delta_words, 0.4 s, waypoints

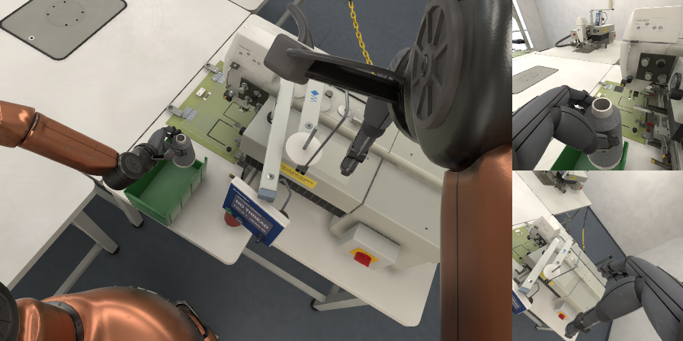R 146 255 173, 0 100 0, 50 0 87, 81, tips 13 -10 103, 18 89 104, 3 90 105, -11 90 102. L -80 845 457, 69 69 21, 28 1 -96, 45, tips 12 -12 105, 17 -69 105, 3 -70 105, -11 -67 102. Camera 1121, 14 90 42, 99 -15 0

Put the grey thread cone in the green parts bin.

R right 0 L left 17 down 43 away 5 ccw 4 close 14t501474494i500515498m500508499r500504499
